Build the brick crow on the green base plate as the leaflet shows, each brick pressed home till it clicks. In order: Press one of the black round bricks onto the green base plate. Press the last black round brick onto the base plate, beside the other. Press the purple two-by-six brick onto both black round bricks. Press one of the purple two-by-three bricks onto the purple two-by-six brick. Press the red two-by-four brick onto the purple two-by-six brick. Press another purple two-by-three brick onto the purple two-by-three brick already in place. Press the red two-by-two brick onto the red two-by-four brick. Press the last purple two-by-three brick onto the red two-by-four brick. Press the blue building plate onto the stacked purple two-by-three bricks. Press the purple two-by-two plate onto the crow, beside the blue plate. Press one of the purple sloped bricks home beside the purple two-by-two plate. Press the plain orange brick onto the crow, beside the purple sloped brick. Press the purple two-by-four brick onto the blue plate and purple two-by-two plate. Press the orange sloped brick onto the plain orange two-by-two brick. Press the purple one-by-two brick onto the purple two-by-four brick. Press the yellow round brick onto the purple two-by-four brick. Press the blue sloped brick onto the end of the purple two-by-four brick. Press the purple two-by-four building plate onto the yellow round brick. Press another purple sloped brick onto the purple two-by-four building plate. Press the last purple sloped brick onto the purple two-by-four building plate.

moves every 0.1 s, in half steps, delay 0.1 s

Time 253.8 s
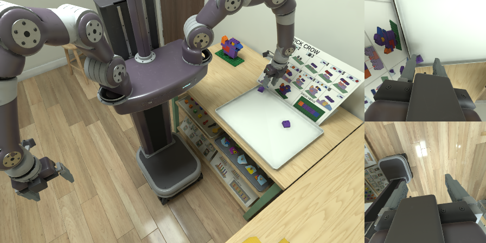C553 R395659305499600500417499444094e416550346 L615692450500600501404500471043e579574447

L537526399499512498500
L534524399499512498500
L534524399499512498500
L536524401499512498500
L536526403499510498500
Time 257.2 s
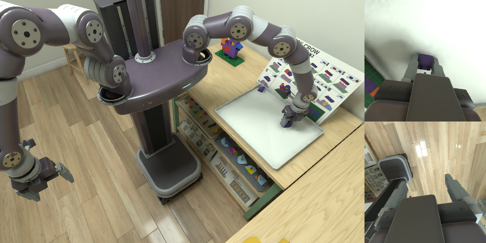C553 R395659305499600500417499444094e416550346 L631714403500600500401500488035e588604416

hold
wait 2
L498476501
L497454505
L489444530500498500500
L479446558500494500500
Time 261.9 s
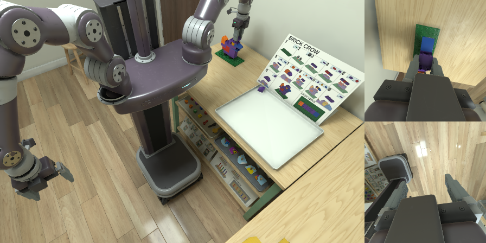C553 R395659305499600499417499444094e416550346 L584678543500600500422500438031e554579498

L500514497
L500510497
hold
L499504498
hold
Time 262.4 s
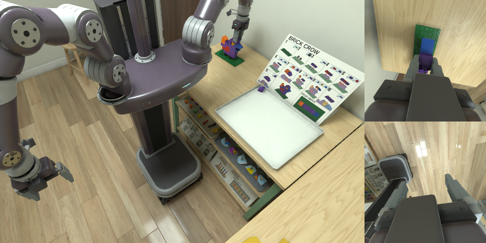C553 R395659305499600499417499444094e416550346 L584680543500600500422500438031e554580498

hold
L499498498
L499494498
hold
L497496500
L499504498
L499510498
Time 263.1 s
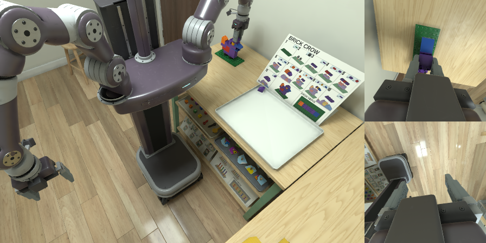C553 R395659305499600499417499444094e416550346 L584679543500600500422500438031e554580498

L502514499
L500520497500498500500
hold
hold
hold
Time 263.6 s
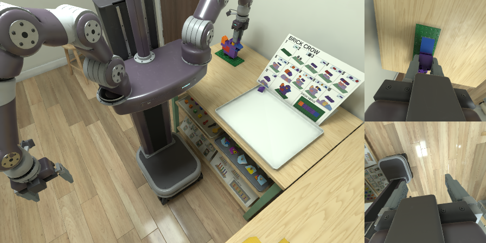C553 R395660305500600500417499444094e416550346 L584680543500600501422501437031e554580498

L500506497
L500496497
L502494499
L501494502
L500500500
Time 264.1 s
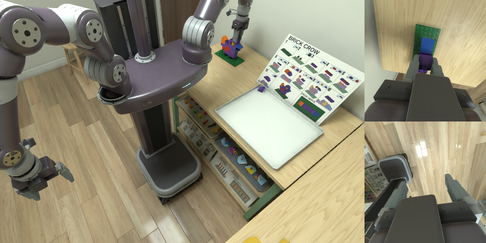C553 R395659305499600499417499444094e416550346 L584680543500600500422500437031e554580498

L499506498
hold
hold
L499506498
L499510498
L499514498
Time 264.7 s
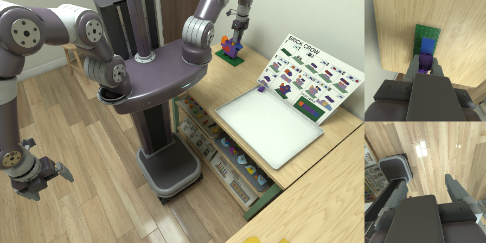C553 R395659305499600499417499444094e416550346 L584680544500600500422500437031e554580498

L499518498
hold
hold
L499506498
L499500498
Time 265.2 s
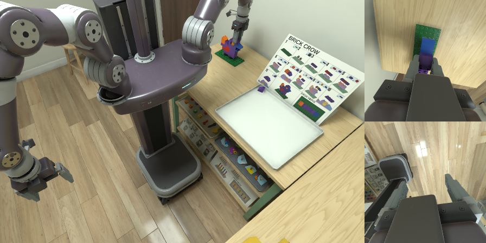C553 R395659305499600500417499444094e416550346 L584681544500600500422500437031e554581498

hold
hold
hold
L499498498500500500512
hold
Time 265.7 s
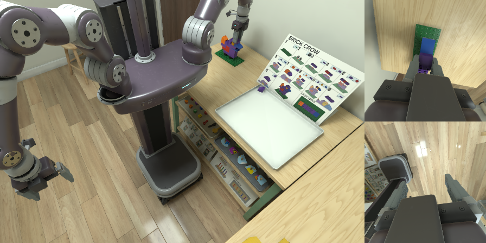C553 R395659305499600499417499444094e416550346 L584681544500600500422500437032e554581498

hold
hold
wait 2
L500478497
L502456493500496500500
L512450471500480500500
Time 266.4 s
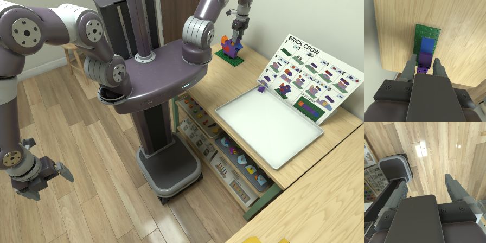C553 R395659305499600499417499444094e416550346 L584678544500600500422500437043e554580498

L523460444500462500500
L533478419500448500500
L538494406500440500500
L540514402498436501500
L540528405498436501500
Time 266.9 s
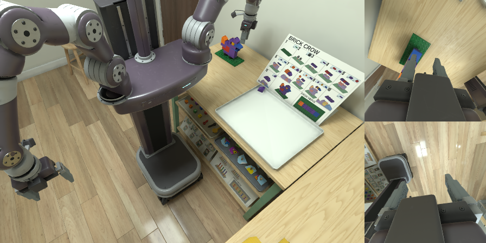C553 R395659305499600499417499444094e416550346 L590672528500600501449501414043e557569488

L539536408500438500500
L538540409499440498500
L537542408499440498500
L535546409499440498500
L536548411499442498500
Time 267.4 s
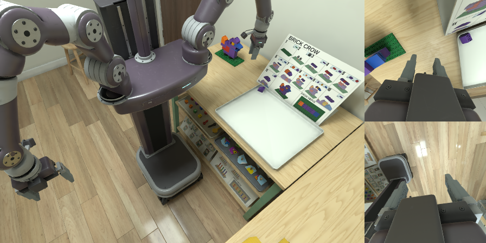C553 R395659305499600499417499444094e416550346 L601682502500600501509501400043e566570477

L536548411499442498500
L536548413500442500500
L536550413499442498500
L535550415499444498500
L531548420499446498500
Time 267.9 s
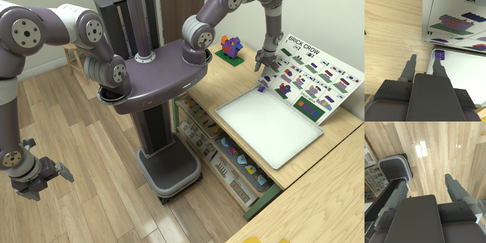C553 R395659305499600499417499444094e416550346 L611695479500600500559501419043e576578466

L526540438499458498500
L519532455499470498500
L510518475499484498500
L503508492
hold
